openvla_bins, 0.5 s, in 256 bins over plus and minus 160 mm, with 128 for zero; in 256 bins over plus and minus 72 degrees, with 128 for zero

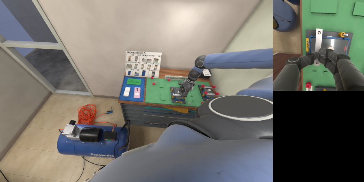R 440 27 968, 0 61 79, 10 -79 61, 0, tips 0 -11 176, 15 10 177, -15 10 178. Base. Head -28 52. Camera 879, -1 -61 -79

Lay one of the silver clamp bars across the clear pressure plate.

128 134 136 128 128 128 0 128 117 133 128 137 131 128 138 131 128 128 128 128 128
